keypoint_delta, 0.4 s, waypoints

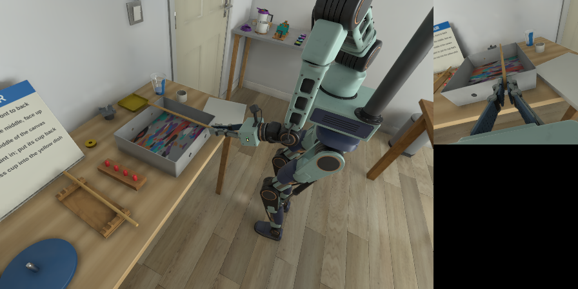R 45 545 632, -83 38 41, 44 -1 90, 8. Base. Camera 641, 7 70 71, 100 -9 0

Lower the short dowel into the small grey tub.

R637495432504499508497499493 B500500500
